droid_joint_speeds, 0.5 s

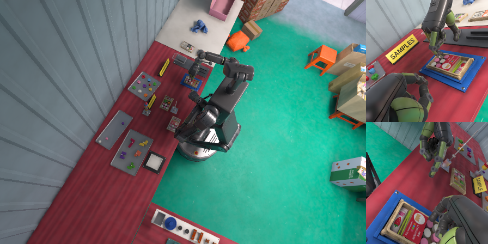R joints 15 45 -22 110 83 -88 -62, 342 -205 55, -4 0 -100, -11 99 1, 38, tips 15 10 114, 15 83 115, 6 43 75, -10 40 66, -22 39 59. L joints 18 24 -81 138 -12 -87 68, 232 -41 62, 2 -25 -97, -93 35 -10, 0, tips 32 -78 95, 28 -110 122, 6 -40 64, -10 -37 59, -22 -38 54. Torso joints 457. Base. Camera 52 843 1761, 7 -35 -93, -82 -55 14

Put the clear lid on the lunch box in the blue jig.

[0.00, 0.00, 0.00, 0.00, 0.00, 0.00, 0.00, 0.42, 0.005, -0.023, 0.018, 0.006, 0.029, 0.020, -0.002, 0.028, 0.068, 0.000, 0.000, 0.000, 0.000, 0.000, 0.000, 0.00, 0.00, 0.00, 0.00, 0.00, 0.00, 0.00, 1.00, 0.000, 0.000, 0.000, 0.000, 0.000, 0.000, 0.000, 0.000, 0.000, 0.000, 0.000, 0.000, 0.000, 0.000, 0.000, 0.000, 0.000, 0.000, 0.000]
